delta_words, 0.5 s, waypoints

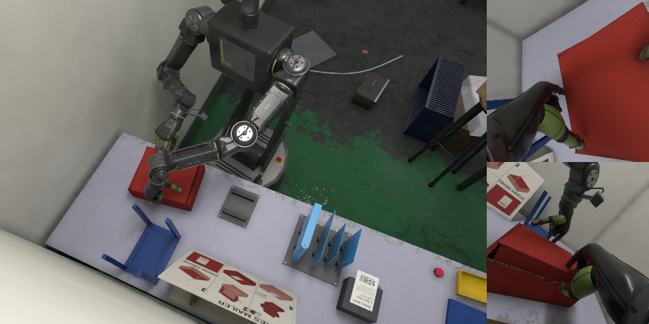R -292 1172 651, -24 87 -43, -41 -49 -77, 20, tips 15 23 124, 15 73 126, 6 44 74, -10 40 66, -21 39 59. L -281 1184 469, 41 91 -7, 91 -39 15, 71, tips 15 12 123, 15 -106 123, 7 -43 74, -10 -40 66, -22 -39 60. Base. Camera 1280, 1 89 46, 100 -1 0

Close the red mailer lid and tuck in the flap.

R right 1 down 29 away 5 tipaway 7 tipright 4 open 1t500499500i500497499m500500500r500500500l499500500 L left 3 up 59 near 7 tipaway 0 close 1t500500500i500500501m500500500r500500500l500500500 B500500500
